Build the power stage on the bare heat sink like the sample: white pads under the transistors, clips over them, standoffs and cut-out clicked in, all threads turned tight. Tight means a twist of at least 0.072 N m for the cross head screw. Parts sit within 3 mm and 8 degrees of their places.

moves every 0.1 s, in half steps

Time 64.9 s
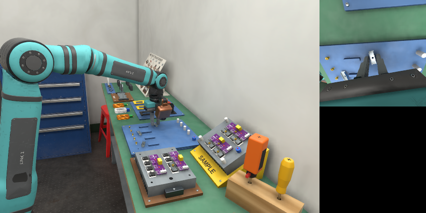C520 R496623508500600500589500546022

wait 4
R498498499500500500496
hold
hold
R498484499
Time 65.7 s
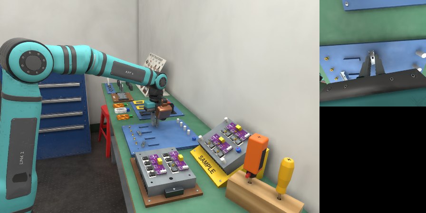C520 R496624508500600500589500546013

R498472490
R504464457500502500500
R511466413500506500500
R518470370500508500500
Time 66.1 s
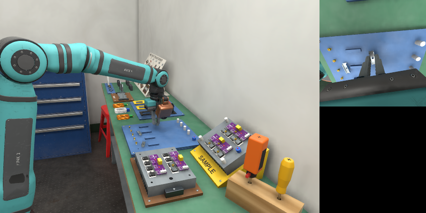C520 R497619502500600500589500545013

R520474340500508500500
R522476326498510499500
R524478321498510499500
R524478322498510499500
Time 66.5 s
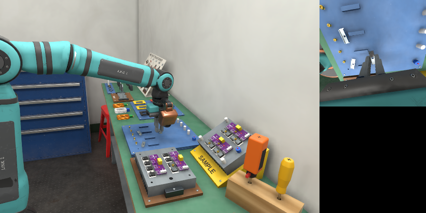C520 R501615471500600501592500539013

R523478320498510499500
R525478322498510499500
R524478322498510499500
R522480335498508499500
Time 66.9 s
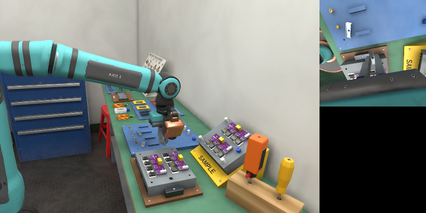C520 R506612441500600501594500534013

R519486356496508499500
R512498398
R508510439
R502510473
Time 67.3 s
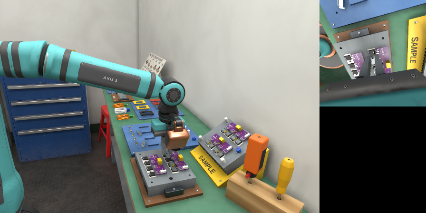C520 R508612424500600500595500531013

R499506491
R497500497500500500500
hold
hold
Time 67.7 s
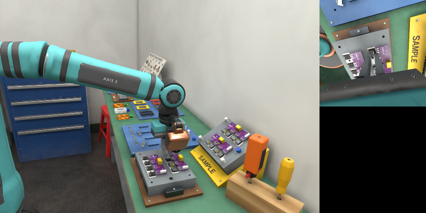C520 R508612423500600500595500531013

R498500499
R497504501
R497508501
R497508501
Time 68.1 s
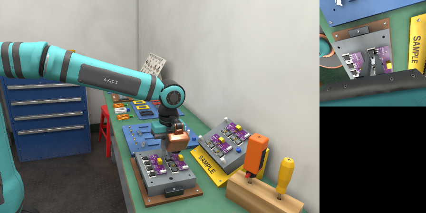C520 R508613424500600500595500531013

hold
hold
hold
hold
hold
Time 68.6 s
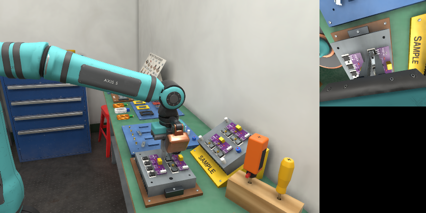C520 R508614424500600500595500531013

hold
hold
hold
R496498499
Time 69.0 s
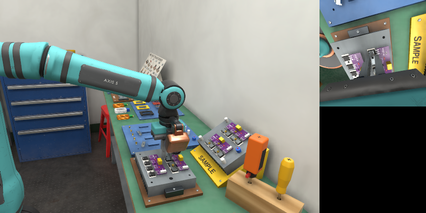C520 R508614424500600500595500531013

hold
hold
hold
R498498499500502500510
R498498499500502500507
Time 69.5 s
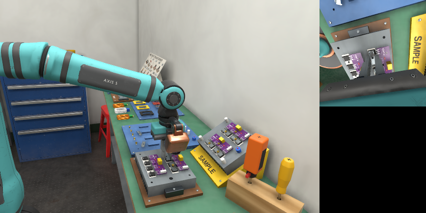C520 R508614424500600500595500531014

hold
hold
R498490499
R498478499
